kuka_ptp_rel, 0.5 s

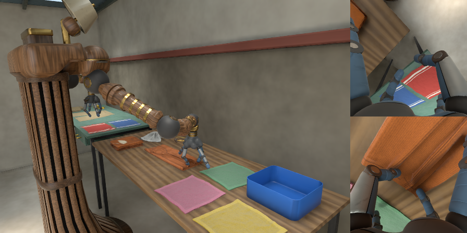R joints 69 63 -102 100 61 -84 41, 610 -386 22, -1 0 -100, 100 -9 -1, 65, tips 0 -40 179, 146 0 158, 0 44 178, -146 0 157. L joints 107 110 -112 125 95 -61 8, 359 620 238, 0 0 -100, -100 9 0, 44, tips 0 32 179, 144 0 159, 0 -32 179, -146 0 158. Torso joints 381. Base. Camera -379 -1419 649, 62 75 -22, 77 -64 -4

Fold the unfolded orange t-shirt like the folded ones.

R: PTP_REL {A1 0.23, A2 0.99, A3 1.37, A4 1.83, A5 1.13, A6 -1.80, A7 0.67}
R: GRIP(42.4)
R: SET_thumb({thumb_x 0.0, thumb_y -0.4, thumb_z 0.2})
R: SET_index({index_x 0.7, index_y 0.0, index_z -1.2})
R: SET_middle({middle_x 0.1, middle_y -6.5, middle_z 0.0})
R: SET_ring({ring_x 0.3, ring_y 0.0, ring_z 0.7})
L: GRIP(44.5)
